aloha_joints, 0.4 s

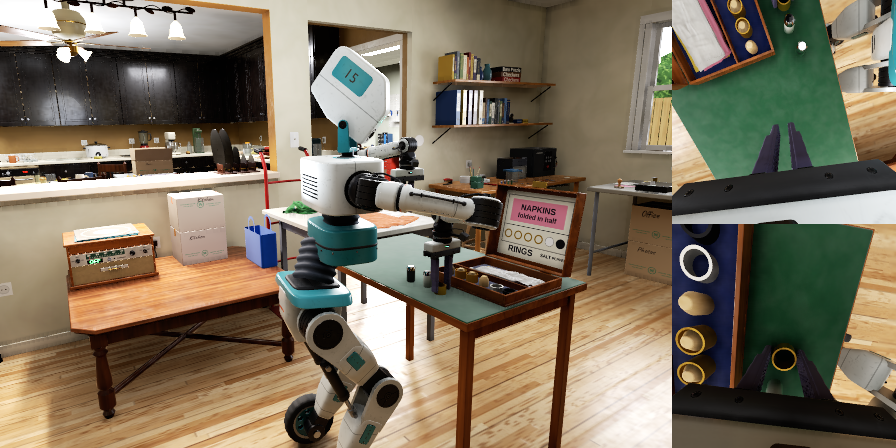R joints 80 42 -100 122 75 -80 -20, 352 -148 23, 0 0 -100, -98 -20 0, 46. L joints 100 46 -81 113 -77 102 -21, 398 183 238, 0 0 -100, -100 0 0, 16. Torso joints 282. Base. Camera -496 -1417 578, 34 92 -21, 94 -35 -2
[1.746, 0.798, -1.413, 1.975, -1.346, 1.781, -0.363, 0.12, 1.393, 0.738, -1.747, 2.121, 1.301, -1.395, -0.350, 0.36, 0.282, 0.000, 0.000, 0.000]

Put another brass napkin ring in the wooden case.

[1.746, 0.799, -1.413, 1.976, -1.346, 1.781, -0.362, 0.12, 1.409, 0.742, -1.733, 2.132, 1.322, -1.411, -0.349, 0.29, 0.282, 0.000, 0.000, 0.000]
